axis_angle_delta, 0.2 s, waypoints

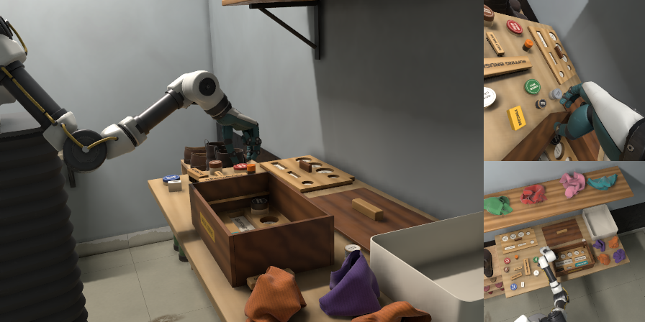R 552 -373 145, 1 -21 -98, 98 17 -2, 40, tips 15 19 125, 24 74 125, 6 74 125, -10 40 66, -21 39 59. Base. Camera -69 -1402 476, 49 83 -27, 85 -53 -6

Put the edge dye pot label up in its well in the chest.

position: 5.5 7.6 0.0; rotation: -0.25 -0.53 0.81 11.8; gripper: 4.1; thumb: 0.0 0.0 0.0; index: 0.0 0.0 0.0; middle: 0.0 0.1 0.0; ring: 0.0 0.0 0.0; little: 0.1 0.0 -0.1
base: 0.0 -0.1 0.0
